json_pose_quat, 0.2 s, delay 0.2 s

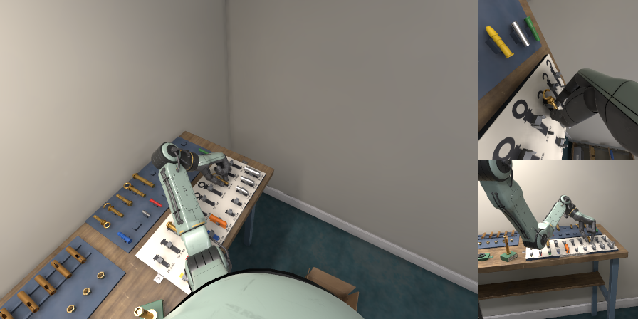R 582 218 37, -11 -52 -85, 96 -29 5, 1, tips 20 42 148, 22 69 151, 8 54 78, -14 51 69. Base. Camera 105 21 752, 63 18 -76, 27 -96 0
{"arm": {"position": [0.582, 0.218, 0.037], "rotation": [0.183, 0.776, 0.567, -0.206], "gripper": 0.001, "thumb": [0.020, 0.042, 0.148], "index": [0.022, 0.069, 0.151], "middle": [0.008, 0.054, 0.078], "ring": [-0.014, 0.051, 0.069]}, "base": [0.000, 0.000, 0.000]}

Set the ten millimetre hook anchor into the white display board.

{"arm": {"gripper": 0.006, "thumb": [0.020, 0.039, 0.148], "index": [0.021, 0.072, 0.151]}}
